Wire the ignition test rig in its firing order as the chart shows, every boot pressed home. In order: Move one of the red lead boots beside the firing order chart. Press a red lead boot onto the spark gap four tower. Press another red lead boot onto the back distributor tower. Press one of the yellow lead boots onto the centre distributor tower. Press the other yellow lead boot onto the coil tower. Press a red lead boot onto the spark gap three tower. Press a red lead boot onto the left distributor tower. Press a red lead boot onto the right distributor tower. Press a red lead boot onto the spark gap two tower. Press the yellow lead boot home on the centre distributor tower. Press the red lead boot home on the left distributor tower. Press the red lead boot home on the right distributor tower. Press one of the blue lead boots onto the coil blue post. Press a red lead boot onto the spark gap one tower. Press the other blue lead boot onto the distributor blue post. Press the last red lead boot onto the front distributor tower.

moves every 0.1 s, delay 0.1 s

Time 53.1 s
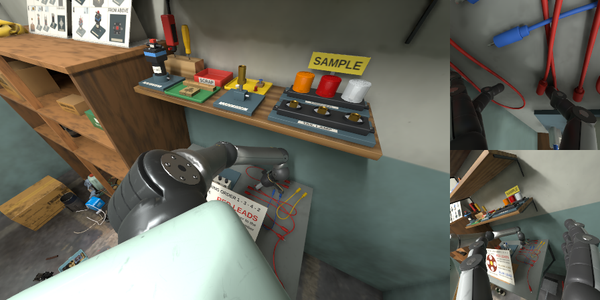C542 R606558223504507600594534494126t500425645i523574647m500574647r477574647e559603113 L554696389482591537421509440070t500544643i523398630m500457645r477399631e499601352 E561543

L499503500500501499500t500498499m500509489
L498503500500502499500t500501502m500510488r500498498
L498503501500503500500m500510492
L497505501m500510496
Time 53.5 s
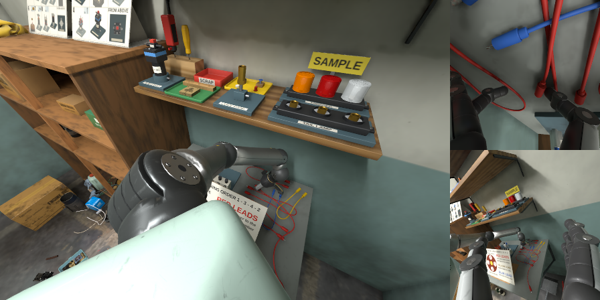C542 R606558223504507600594534494126t500425645i523574647m500574647r477574647e559603114 L554697389483591537420509441056t500542641i523398630m500468633r477400631e498601353 E561543

L497507502501502500500m500509498
L496509502501503499500t500502501m500506499
L496510503m500505500
L495511503501502499500m500505500
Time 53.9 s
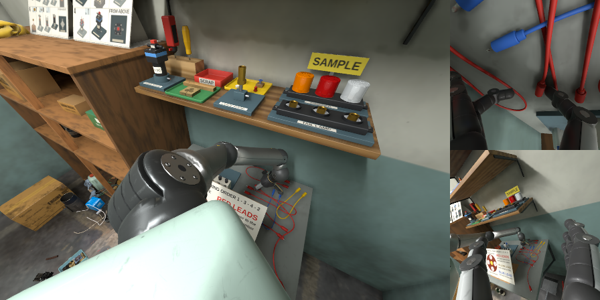C542 R606558224504507600594534494126t500425645i523574647m500574647r477574647e559603115 L554697390483591537418508444048t500543642i523398630m500477631r477400631e498601354 E561543

L496511504501503499500t500493495i500500499m500504498r500498498
L496511504501503498500t500484491i500502502m500512494r500501500
L496510504502502497500t500475487i500505504m500520488r500503502
L498507503502503497500t500473487i500506505m500523486r500505504
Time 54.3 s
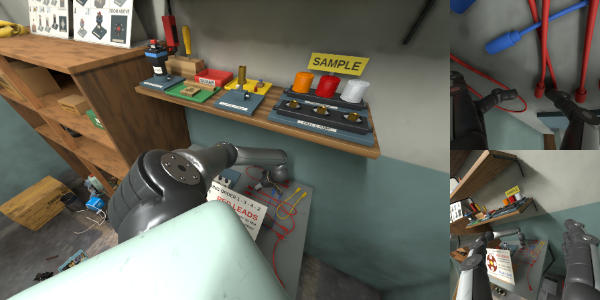C542 R606558224504507600594534494126t500425645i523574647m500574647r477574647e559603115 L553699390484591537416507446033t500536635i523401632m500486627r477402633e498601354 E561543

L499503500t500482489i500507505m500518490r500504503
L498501499501502499500t500496500i500494495m500485510r500495496
L498501498501503499500t500501502
L498502499t500502503i500492493m500479513
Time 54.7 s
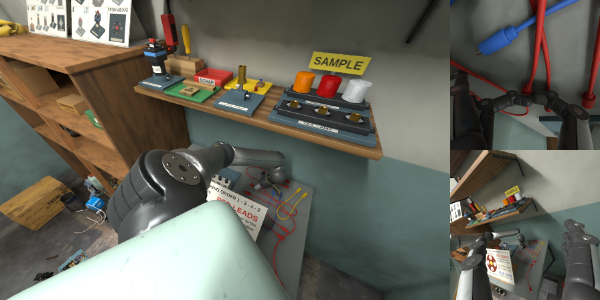C542 R606558223504507600594534494126t500425645i523574647m500574647r477574647e559603113 L554700390486591539415509449001t500518627i523402633m500499620r477407637e495601353 E561543

L497505500500502500500t500502502i500497497m500482511
Lt500501500m500483510r500496497
Lt500501500i500499499m500484510r500496497
Li500497497m500483511r500496497
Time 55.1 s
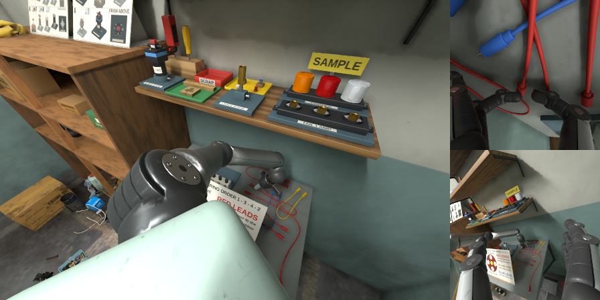C542 R606558224504507600594534494126t500425645i523574647m500574647r477574647e559603114 L554699390488591540413510451015t500519629i523400631m500487624r477402633e495601355 E561543

Lm500484512r500496496
Li500497497m500486512r500497497
Lm500497504
Lm500506498
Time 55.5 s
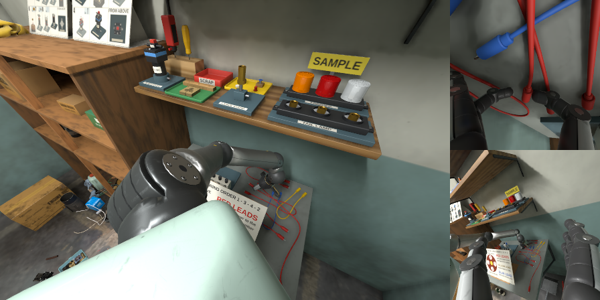C542 R606558223504507600594534494126t500425645i523574647m500574647r477574647e559603114 L553700390488591539413510451029t500520629i523399631m500473635r477398630e494601354 E561543

Lm500507497
Lm500508497
Lm500505497
hold
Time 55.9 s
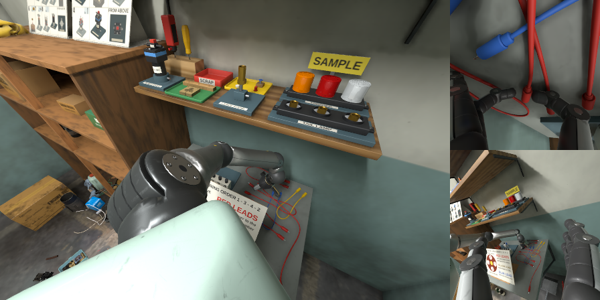C542 R606558223504507600594534494126t500425645i523574647m500574647r477574647e559603114 L553700390487591539413509451021t500519628i523399631m500480632r477398629e495601354 E561543

Lt500501501
L498502501
Lt500502501
hold
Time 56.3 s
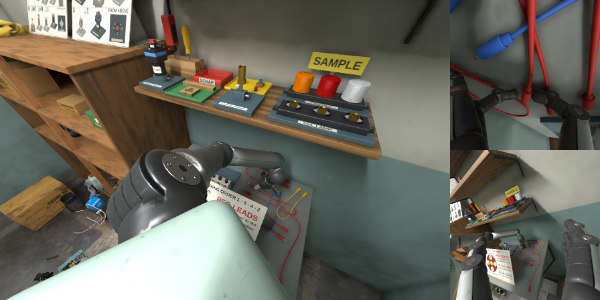C542 R606558223504507600594534494126t500425645i523574647m500574647r477574647e559603114 L553701390487591539414509451019t500519628i523399631m500482630r477398629e495601354 E561543

Lt500502502
hold
Lt500500501i500498498
Lt500496501m500504500
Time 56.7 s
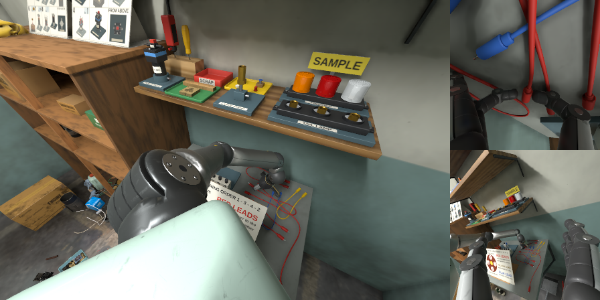C542 R606558223504507600594534494126t500425645i523574647m500574647r477574647e559603114 L553701390487591539414509451020t500519628i523399631m500482630r477398629e495601354 E561543

Lm500505500
Lt500496500
Lt500501500m500505500
Lm500505500
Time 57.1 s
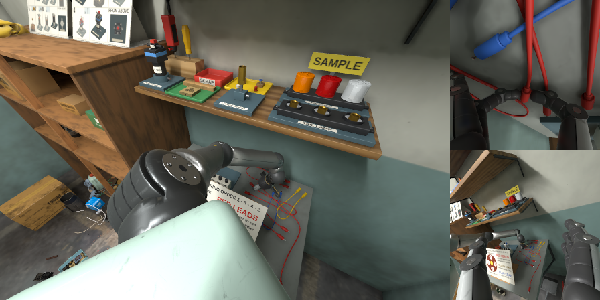C542 R606558223504507600594534494126t500425645i523574647m500574647r477574647e559603114 L553701390487591539413509451012t500517628i523400632m500486630r477398629e495601354 E561543

Lm500500501
Lt500495498i500499499m500508495r500502502
Lt500488495i500501501m500517489r500506505
Lt500482490i500504504m500524481
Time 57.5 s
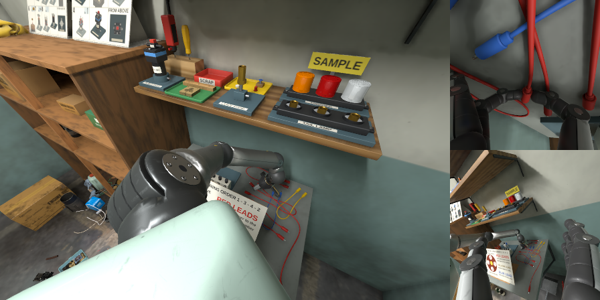C542 R606558223504507600594534494126t500425645i523574647m500574647r477574647e559603114 L553701390487591539413509451009t500517627i523401632m500490629r477399631e495601353 E561543

Lt500483491i500507505m500523483r500506505
Li500508506m500524483r500506505
Lt500483490r500507505
Lm500525482r500507505
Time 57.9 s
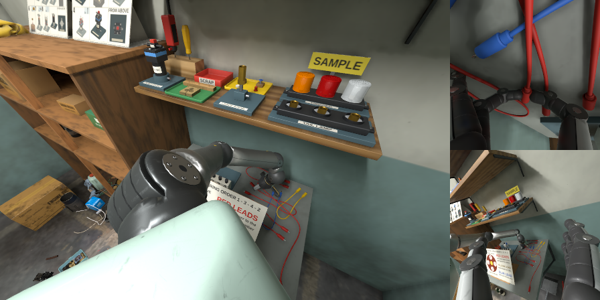C542 R606558223504507600594534494126t500425645i523574647m500574647r477574647e559603114 L553701390488591539413510451009t500516628i523404634m500489630r477406637e494601354 E561543

Lt500483490i500507505m500525481r500507504
Lr500507504
hold
L499500500m500526481r500506503
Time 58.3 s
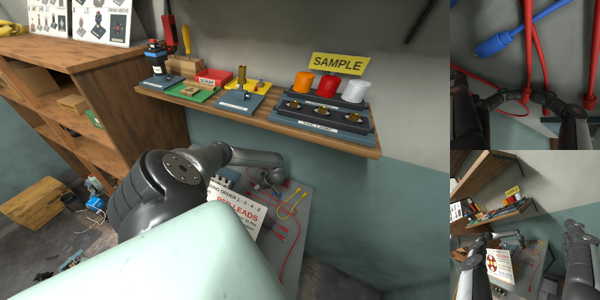C542 R606558223504507600594534494126t500425645i523574647m500574647r477574647e559603114 L553701390488591540413510451008t500515628i523404635m500489630r477415642e494601354 E561543

L499497500r500506503
L499493500
L499488500t500482489i500507504m500526480r500505502
L499485500i500507504r500503501
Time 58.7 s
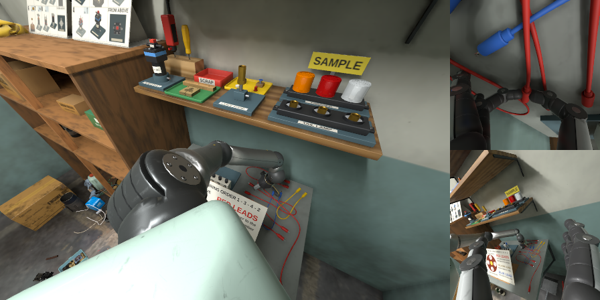C542 R606558223504507600594534494126t500425645i523574647m500574647r477574647e559603113 L553698389488591539413510451008t500515629i523410639m500489631r477420644e493600354 E561543

L499483500i500507504
L499489500i500507504
L499495499
L499499499
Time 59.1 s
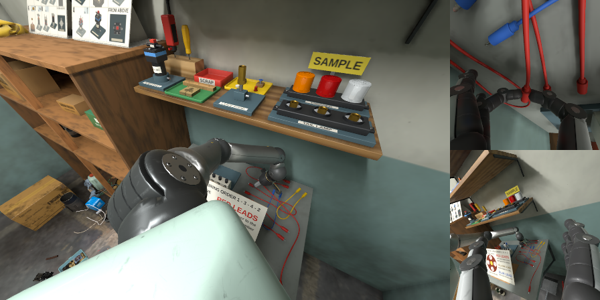C542 R606558223504507600594534494126t500425645i523574647m500574647r477574647e559603113 L553694390488591540413510451008t500515629i523418643m500489631r477422645e493599355 E561543

Li500503501m500527479
hold
hold
L499496499498499497500i500502501
L500491498495499493500
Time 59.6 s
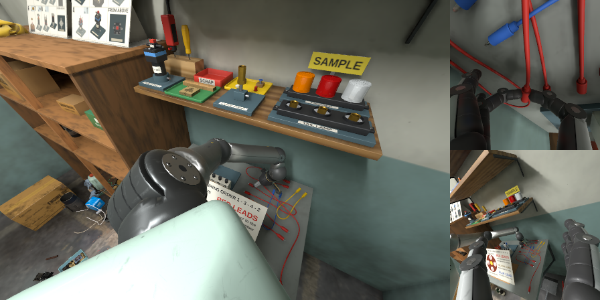C542 R606558223504507600594534494126t500425645i523574647m500574647r477574647e559603113 L553693389489592538414510450008t500515629i523421645m500489631r477422645e492599356 E561543

L499485498491498488500
L499481497488496484500
L498479497485495481500
L498479496483495480500
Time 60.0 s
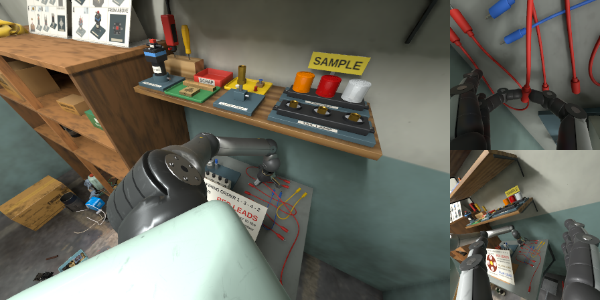C542 R606558223504507600594534494126t500425645i523574647m500574647r477574647e559603113 L554686388508597523420520444008t500515629i523423645m500489631r477422645e478594360 E561543

L496482497481495480500e461482508
L493486497480496480500
L489489497479496481500
L485491498479496481500
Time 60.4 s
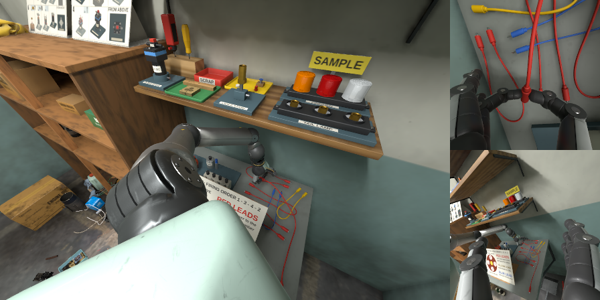C542 R606557223504507600594534494126t500425645i523574647m500574647r477574647e559602113 L552680386535594497430523432008t500515629i523423645m500489631r477422645e462587362 E561543

L479493499479497482500
L473494500478497482500
L466493501478496482500
L459491501478496482500
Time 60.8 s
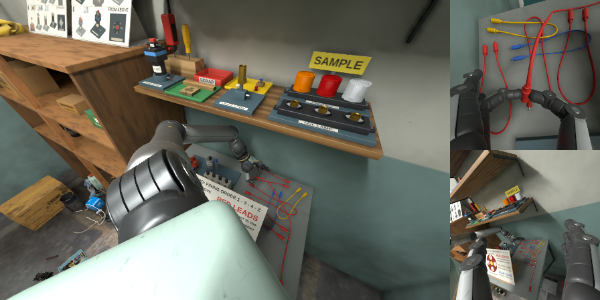C542 R606557223504507600594534494126t500425645i523574647m500574647r477574647e559602113 L542676385558576472439517422008t500515629i523423645m500489631r477422645e451583361 E561543

L454489501480497484500
L451487500482497486500
L453485499484497488500
L455485498487498491500
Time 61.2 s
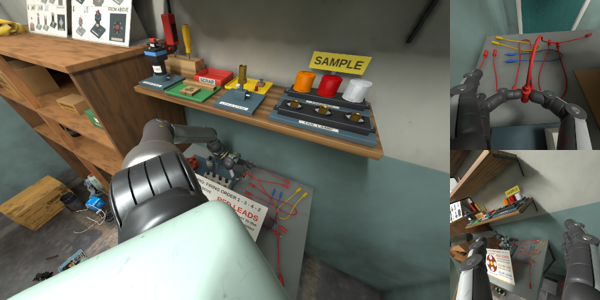C542 R606557223504507600594534494126t500425645i523574647m500574647r477574647e560602113 L523671386573553457446508416008t500515629i523423645m500489631r477422645e443581358 E561543

L461486498489498493500
L466486498491498495500
L470487498492498496500
L473488498494498497500
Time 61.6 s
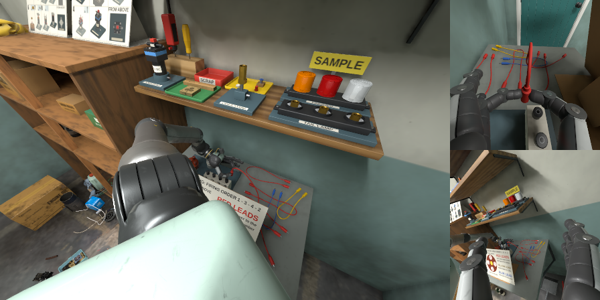C542 R606557223504507600594534494126t500425645i523574647m500574647r477574647e560602113 L508665386578541453449500414008t500515629i523423645m500489631r477422645e439579357 E561543

L479493496496497497500
L486498495497495498500
L496504493499494499500
L502506493501494501500
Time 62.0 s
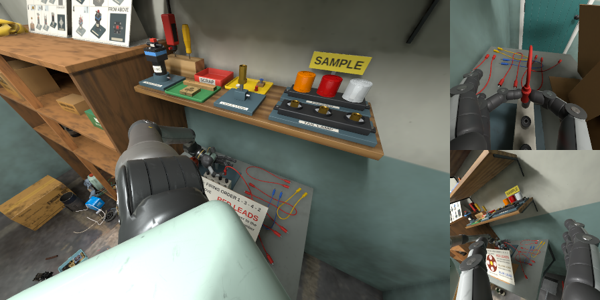C542 R606557223504507600594534494126t500425645i523574647m500574647r477574647e560602113 L502664384583537457455498411008t500515629i523423645m500489631r477422645e434582353 E561543

L503505494502495501500
L503503496502496501500
hold
L500500498
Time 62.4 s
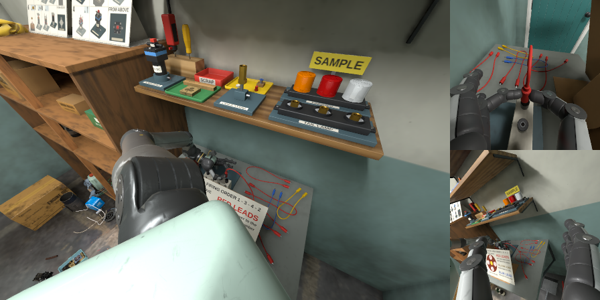C542 R606557224504507600594534494126t500425645i523574647m500574647r477574647e560602113 L504666383584539463460500408008t500515629i523423645m500489631r477422645e430585349 E561543

hold
hold
hold
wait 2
L500498498
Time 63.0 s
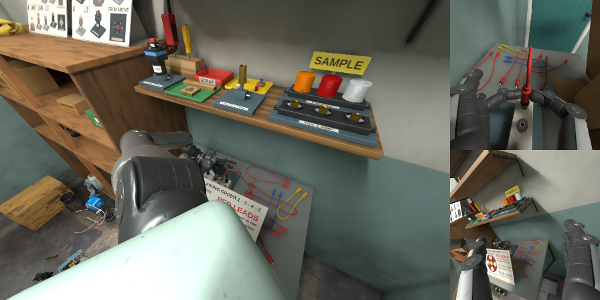C542 R606557223504507600594534494126t500425645i523574647m500574647r477574647e560602113 L504666383584539463460500408008t500515629i523423645m500489631r477422645e430586349 E561543

hold
hold
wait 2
L500503498499500499500
L501507497499500498500
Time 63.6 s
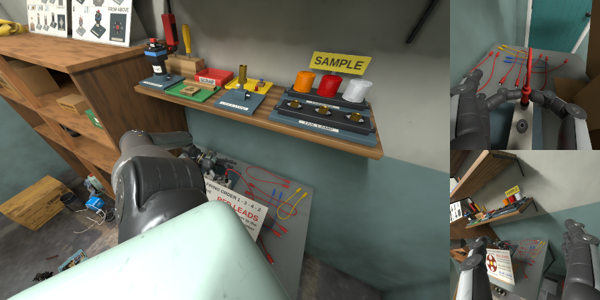C542 R606557224504507600594534494126t500425645i523574647m500574647r477574647e560602113 L504667383584539463460499408008t500515629i523423645m500489631r477422645e430586349 E561543

L501506497499500498500
L501504498
L500503498
L500503498
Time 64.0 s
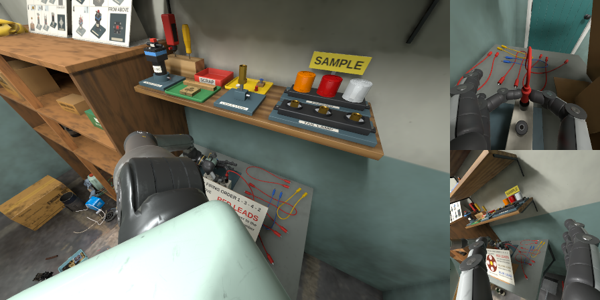C542 R606557223504507600594534494126t500425645i523574647m500574647r477574647e560602113 L504669382585537462460499408008t500515629i523423645m500489631r477422645e432587349 E561543

L499503499
L499503499
L499504499
L499504499
